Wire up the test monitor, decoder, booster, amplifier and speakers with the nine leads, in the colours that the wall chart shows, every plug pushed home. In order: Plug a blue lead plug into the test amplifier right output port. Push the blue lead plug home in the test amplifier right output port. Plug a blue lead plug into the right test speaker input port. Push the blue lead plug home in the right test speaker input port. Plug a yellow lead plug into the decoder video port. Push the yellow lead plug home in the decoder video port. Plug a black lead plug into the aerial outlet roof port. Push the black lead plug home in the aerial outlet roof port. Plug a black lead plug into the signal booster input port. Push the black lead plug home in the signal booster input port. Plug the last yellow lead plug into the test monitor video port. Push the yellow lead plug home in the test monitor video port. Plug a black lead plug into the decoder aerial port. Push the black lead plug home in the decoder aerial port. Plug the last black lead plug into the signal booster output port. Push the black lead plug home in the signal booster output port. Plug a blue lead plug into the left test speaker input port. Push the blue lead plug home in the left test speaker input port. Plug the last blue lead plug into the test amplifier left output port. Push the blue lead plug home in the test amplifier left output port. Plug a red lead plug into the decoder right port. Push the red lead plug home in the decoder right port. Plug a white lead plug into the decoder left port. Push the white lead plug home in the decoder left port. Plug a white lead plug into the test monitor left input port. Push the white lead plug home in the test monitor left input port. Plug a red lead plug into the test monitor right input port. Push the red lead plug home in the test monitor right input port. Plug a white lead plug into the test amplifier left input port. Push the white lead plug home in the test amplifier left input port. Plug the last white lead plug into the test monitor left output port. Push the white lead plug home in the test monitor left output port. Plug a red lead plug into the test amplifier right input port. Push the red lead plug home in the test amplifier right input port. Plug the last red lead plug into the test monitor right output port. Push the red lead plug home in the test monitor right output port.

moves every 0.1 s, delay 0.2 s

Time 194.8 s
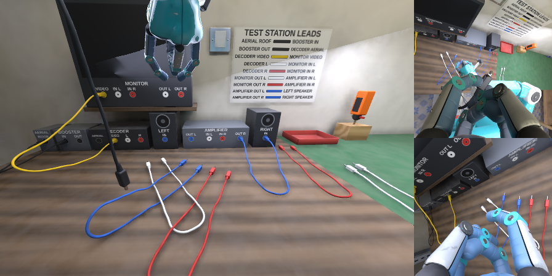C520 R487493326474575561529566431000t500517597i515500623m500484570r485500623e573448292 L475398301534576555540435565000t500483597i510500622m500516570r490500622e411412261 E500520

hold
hold
hold
hold
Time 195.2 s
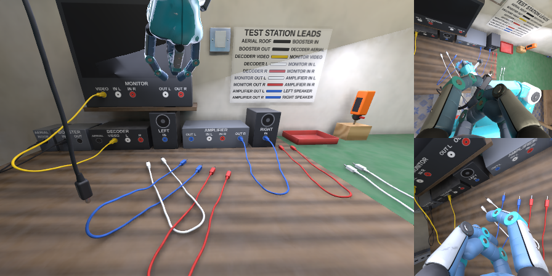C520 R487493326474575561529566431000t500517597i515500623m500484571r485500623e573448292 L475398301534576555540435565000t500483596i510500622m500516570r490500622e411412261 E500520

hold
hold
hold
hold
